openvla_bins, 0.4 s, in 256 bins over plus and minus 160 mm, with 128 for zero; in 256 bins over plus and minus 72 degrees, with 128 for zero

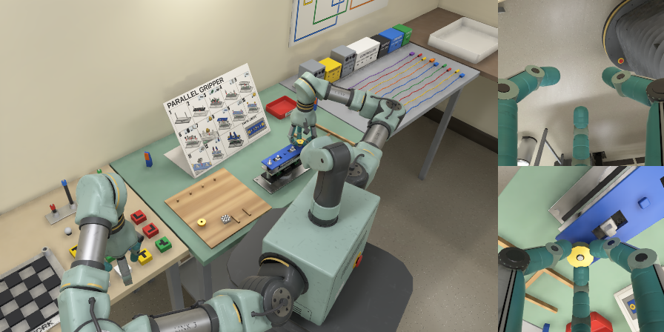R 190 -93 1601, -3 74 68, -87 -35 34, 20, tips 0 -19 146, 15 9 146, -15 9 146. L -284 228 971, -3 74 67, 55 -55 63, 50, tips 0 33 147, 29 -16 147, -29 -17 146. Base. Camera 1130, 3 -74 -67

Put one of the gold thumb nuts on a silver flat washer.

128 128 128 128 129 129 10 128 128 128 129 127 128 128 128 128 128 128 128 128 128 128 91 128 128 128 128 128 128 128 128 128 128 128 128
